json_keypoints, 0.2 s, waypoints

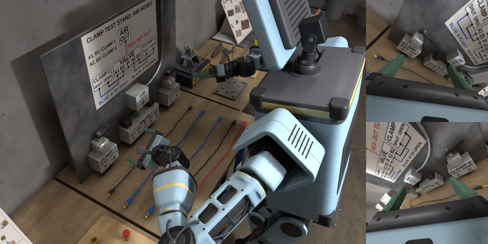R 482 -200 271, 87 38 -31, 13 -79 -59, 110. L 479 249 233, 90 -24 -37, -1 -85 53, 110. Base. Camera -71 878 1082, 38 -64 -67, -86 -51 1
{"right": {"points": [377.5, -245.7, 308.5, 473.5, -148.7, 309.4, 490.6, -251.9, 232.3]}, "left": {"points": [370.8, 278.1, 277.1, 478.0, 194.2, 267.7, 479.4, 304.3, 198.6]}, "base": [0.0, 0.0, 0.000]}

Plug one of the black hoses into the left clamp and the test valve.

{"right": {"points": [380.3, -237.5, 301.2, 485.8, -152.4, 285.8, 483.1, -261.1, 214.6]}, "left": {"points": [375.1, 269.9, 275.6, 488.3, 197.3, 252.0, 472.4, 309.7, 188.6]}}
